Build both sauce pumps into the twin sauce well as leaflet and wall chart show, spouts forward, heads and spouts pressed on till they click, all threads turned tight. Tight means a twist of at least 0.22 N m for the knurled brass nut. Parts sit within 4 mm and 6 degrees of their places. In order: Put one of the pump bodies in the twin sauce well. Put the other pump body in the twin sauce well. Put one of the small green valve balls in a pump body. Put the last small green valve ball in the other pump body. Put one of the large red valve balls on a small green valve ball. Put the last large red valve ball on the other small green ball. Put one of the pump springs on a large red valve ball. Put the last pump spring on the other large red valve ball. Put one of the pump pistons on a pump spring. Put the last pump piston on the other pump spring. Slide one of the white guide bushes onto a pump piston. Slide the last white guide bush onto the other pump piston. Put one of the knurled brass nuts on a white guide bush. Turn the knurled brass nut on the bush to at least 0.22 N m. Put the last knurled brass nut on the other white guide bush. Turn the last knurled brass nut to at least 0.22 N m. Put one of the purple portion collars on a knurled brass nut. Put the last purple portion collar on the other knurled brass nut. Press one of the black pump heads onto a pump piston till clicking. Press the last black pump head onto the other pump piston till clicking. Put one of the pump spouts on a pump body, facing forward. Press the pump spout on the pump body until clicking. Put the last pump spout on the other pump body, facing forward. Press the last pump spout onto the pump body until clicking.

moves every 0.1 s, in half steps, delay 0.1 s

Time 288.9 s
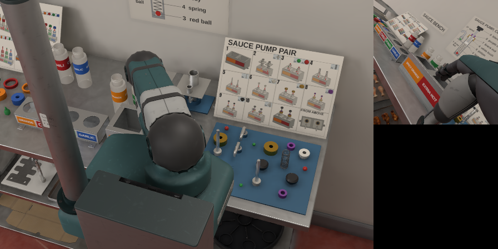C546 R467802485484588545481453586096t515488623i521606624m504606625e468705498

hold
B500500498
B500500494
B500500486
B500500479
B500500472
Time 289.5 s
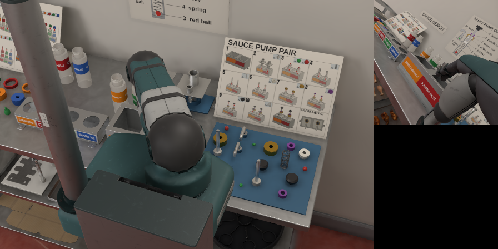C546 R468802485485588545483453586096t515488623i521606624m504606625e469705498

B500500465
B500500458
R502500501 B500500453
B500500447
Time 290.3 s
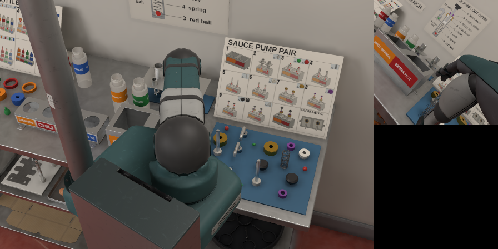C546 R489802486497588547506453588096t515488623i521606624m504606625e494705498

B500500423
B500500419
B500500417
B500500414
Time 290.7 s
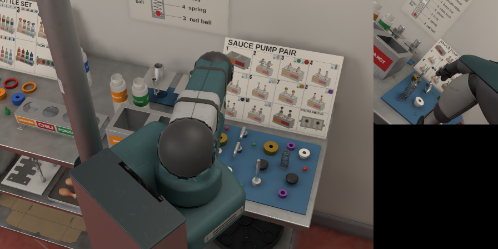C546 R507802483508588547525453585096t515488623i521606624m504606625e514706494

B500500412
B500500411
B500500410
B500500409
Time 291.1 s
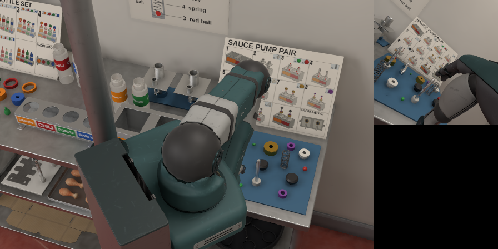C546 R526802475519588543545453576096t515488623i521606624m504606625e536706484

B500500410
B500500411
B500500413
B500500415
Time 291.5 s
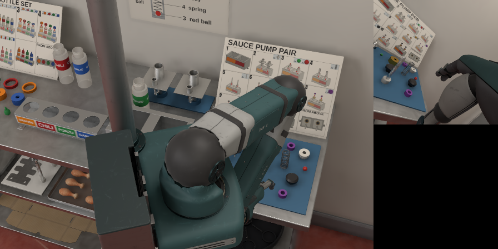C546 R543802461529588537563453562096t515488623i521606624m504606625e554706468

B500500417
B500500421
B500500424
B500500428
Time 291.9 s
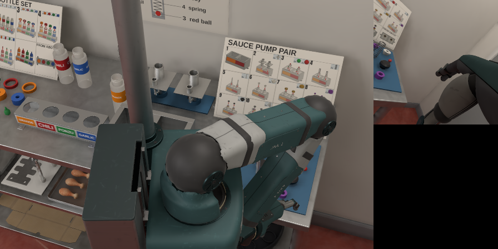C546 R555802446537588529575453546096t515488623i521606624m504606625e568706449

B500500433
B500500439
B500500444
B500500449
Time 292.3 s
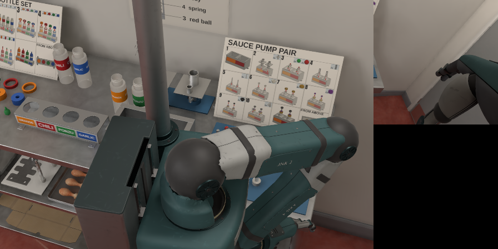C546 R562802431542588521583453530096t515488623i521606624m504606625e575706432

B500500456
B500500462
B500500469
B500500475
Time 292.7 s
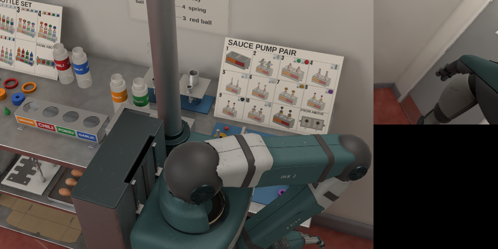C546 R565802421545588516586453519096t515488623i521606624m504606625e578706420

B500500482
R499500502 B500500489
B499500496
B493500500
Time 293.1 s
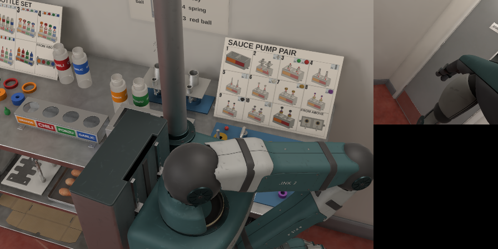C546 R566802416546588513587453514096t515488623i521606624m504606625e579706415

B482500501
B470500501
B459500500
R497498501 B449500500
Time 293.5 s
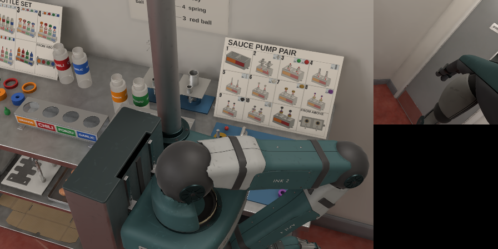C546 R560802419545588513587453514096t515488623i521606624m504606625e573706417

B441500500
B436500500
B431500499
B429500499
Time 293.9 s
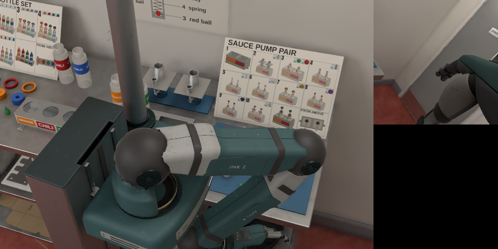C546 R539802428546588513587453514096t515488623i521606624m504606625e552705427

B430500499
B433500500
B437500500
B443500500
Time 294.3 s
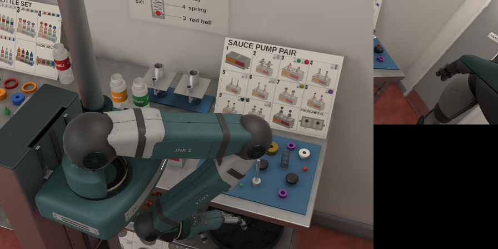C546 R516802439546588513587453514096t515488623i521606624m504606625e526705438

B452500499
B461500500
B472500500
B484500500
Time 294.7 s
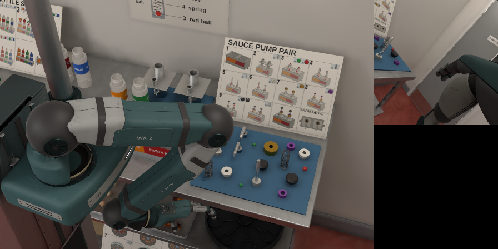C546 R494802449546588513587453514096t515488623i521606624m504606625e507706447

B494500501
B500500507
B501500517
B501500528
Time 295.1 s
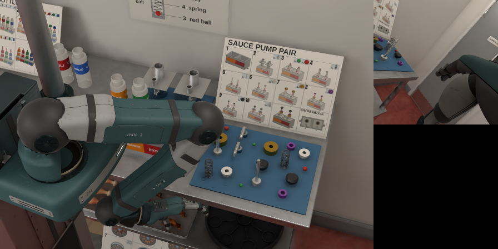C546 R490802451546588513587453514096t515488623i521606624m504606625e503706449

B500500537
B500500546
R500500500 B500500554
B500500562
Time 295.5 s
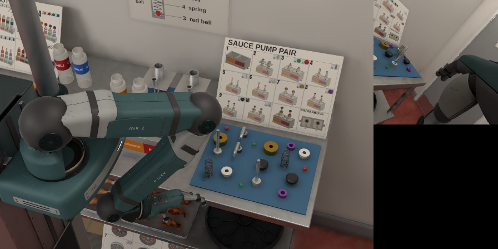C546 R489802459544588518585453523096t515488623i521606624m504606625e502705458

R499500502 B500500568
B500500573
B500500578
R500500500500500500500 B500500582
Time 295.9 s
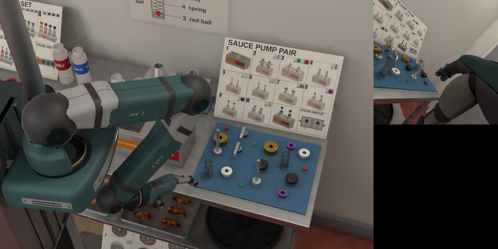C546 R483802474540588526579453539096t515488623i521606624m504606625e496705476

B500500585
B500500587
B500500587
B500500585
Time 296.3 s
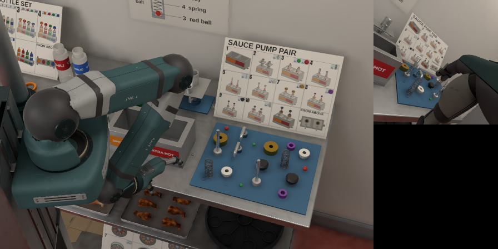C546 R473802491532588535568453556096t515488623i521606624m504606625e484705496

B500500584
B500500581
B500500577
B500500571
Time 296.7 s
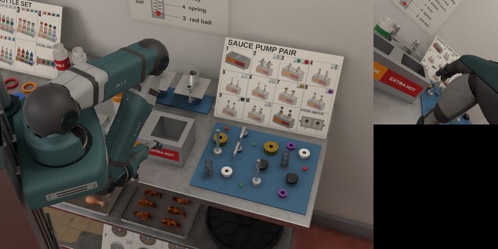C546 R458802504523588541552453571096t515488623i521606624m504606625e469705512

B500500565
B500500558
B500500550
B500500541
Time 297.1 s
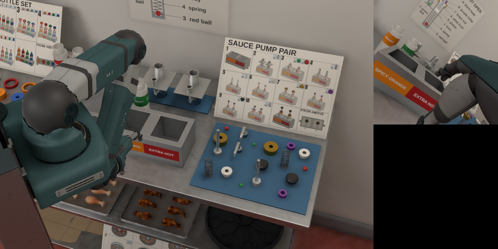C546 R445802513515588545538453580096t515488623i521606624m504606625e453705522

B500500532
B500500522
R503500499 B500500513
hold
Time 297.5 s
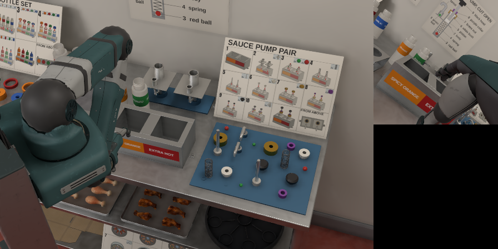C546 R437802516511588546530453583096t515488623i521606624m504606625e445705526

hold
hold
R504486516497500501500t500510501i500490501m500489500 B500500500
R511470537t500512501i500488501m500488500
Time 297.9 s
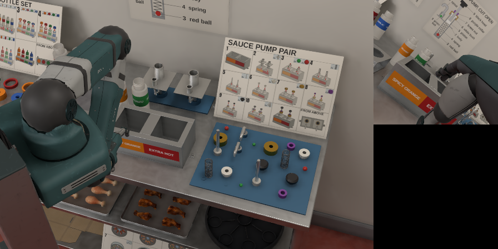C546 R437802516510588546529453583096t515488623i521606624m504606625e444705526

R516452560495500501500t500512501i500486501m500488500
R518440576492498502500t500512500i500489500m500488500
R519432586490498501500t500512500i500489500m500488500
R521430587490498501500t500504500i500501500m500497500
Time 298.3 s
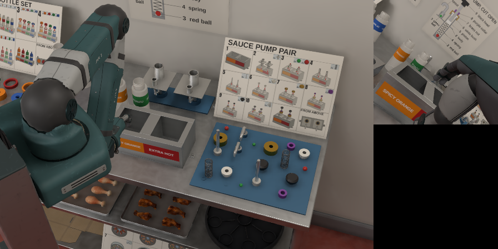C546 R440793527509590543530456585075t515502624i521590626m504592625e445686529

R523430588489498503500t500509500i500496500m500498500
R523430588487498502500t500504500i500496500m500496500
R523430588487498502500i500497500m500495500
R522430589487498502500i500497500m500496500
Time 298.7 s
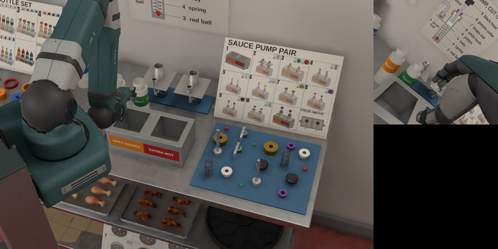C546 R444779545508593536529464589058t515511625i521584626m504586625e443656523

R524432590487498502500t500510499i500494499m500497499
R524432590486498504500t499500500i500498500m500499500
R524432590486500504500t500499500
R522432589485498503500
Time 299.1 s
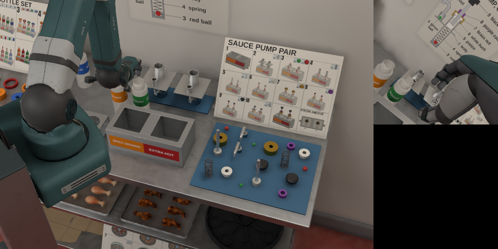C546 R449766563506596527529472592048t515517624i521579625m504581625e439635512

R522434589485498503500i500501500
R524434590487498502500
R524434590487498502500t500499500
R524436593487498502500
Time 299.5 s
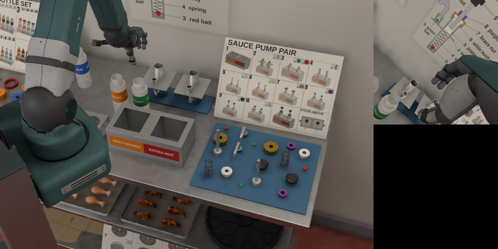C546 R454752581504598517528482594053t515513624i521581626m504581625e437627505

R524438593487500502500
R524440593489500503500
R524440593489500503500
R524444593490498501500
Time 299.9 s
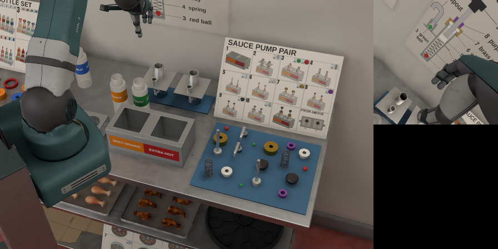C546 R459739600502600508528492596054t515512624i521581626m504581625e437627506

R524450593490498501500
R522460589493498500500
R516482567497500501500
R511502541499500502500
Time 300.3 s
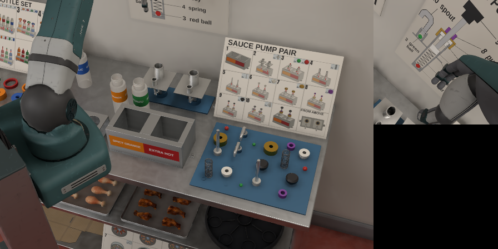C546 R464729618500600501527499596054t515512624i521581626m504581625e439636513

R506508517500500500500
hold
hold
hold
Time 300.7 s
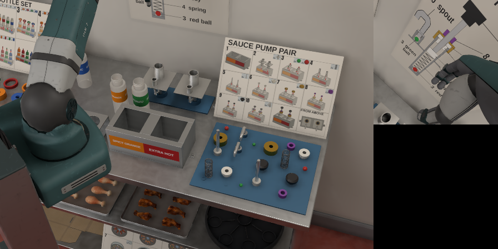C546 R466730624500600500527500596054t515512624i521581626m504581625e440642517

R500502500
R500508500e500508500
R500518500e500518500
R500526500e500528500
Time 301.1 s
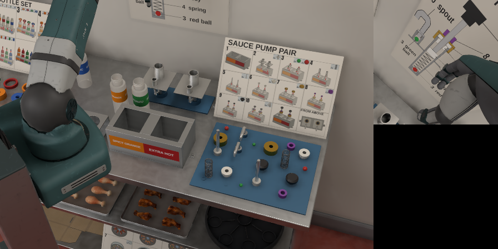C546 R466730624500600500527500596054t515512624i521581626m504581625e440642517

R500534500e500536500
R500544500e500542500
R501552498e501546503
R501552498e501546503
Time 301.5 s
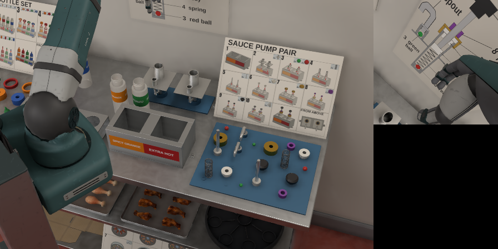C546 R465737624500600500527500596054t515512624i521581626m504581625e440649517

R500546500e500544500
R500544500e500544500
R498544499e500544500
R500542500e500542500
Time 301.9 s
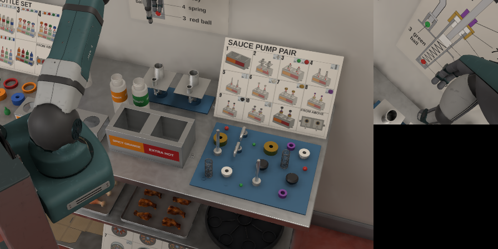C546 R465747624500600500527500596054t515512624i521581626m504581625e440659517

R500538500e500540500
R500540500e500542500
R501542498e500544500
R500544500e500544500
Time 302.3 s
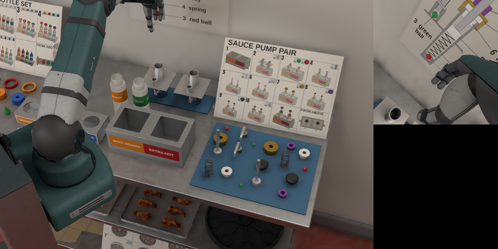C546 R465756624500600500527500596054t515512624i521581626m504581625e440667517

R500542500e500542500
R500540500e500542500
R501542498e500542500
R501542498e500542500
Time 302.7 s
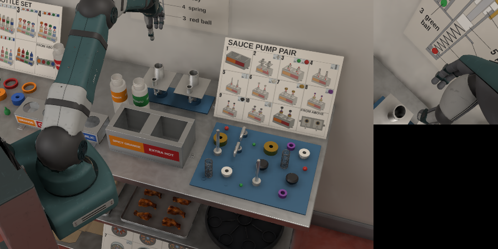C546 R465765624500600500527500596054t515512624i521581626m504581625e440676517

R500544500e500544500
R500544500e500544500
R500542500e500544500
R500542500e500544500
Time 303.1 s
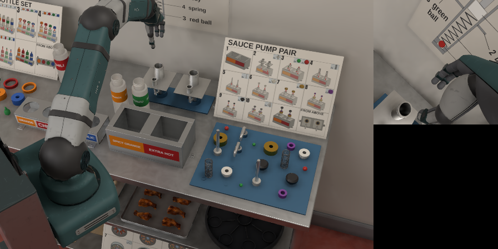C546 R465774624500600500527500596054t515512624i521581626m504581625e440685517

R500542500e500544500
R500544500e500544500
R500542500e500542500
R501542498e500542500
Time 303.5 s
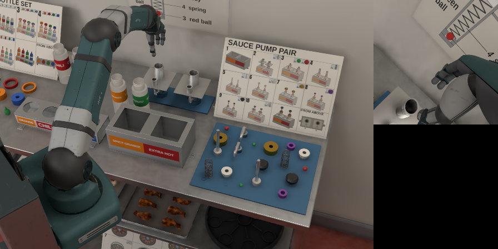C546 R465783624500600500527500596054t515512624i521581626m504581625e440694517

R501542498e500542500
R500540500e500542500
R500534500e498540499
R500526500e499534497
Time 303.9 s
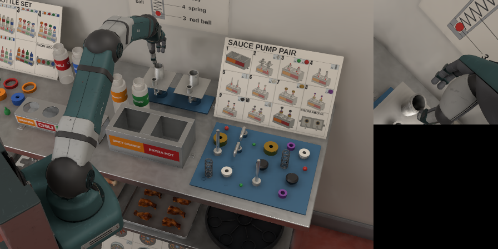C546 R466791624500600500527500596054t515512624i521581626m504581625e440703517

R500516500e499522497
R500506500
hold
hold
